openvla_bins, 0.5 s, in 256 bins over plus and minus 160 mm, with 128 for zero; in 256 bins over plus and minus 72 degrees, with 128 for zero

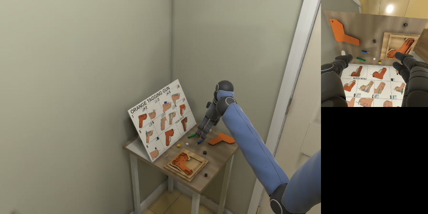R 238 113 1416, -17 73 66, -62 45 -65, 114, tips 0 -72 177, 15 65 178, -15 65 178. Base. Camera 1056, -1 -83 -56

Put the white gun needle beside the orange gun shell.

101 150 166 121 130 120 131 128 139 127 128 114 123 128 114 123 128 128 128
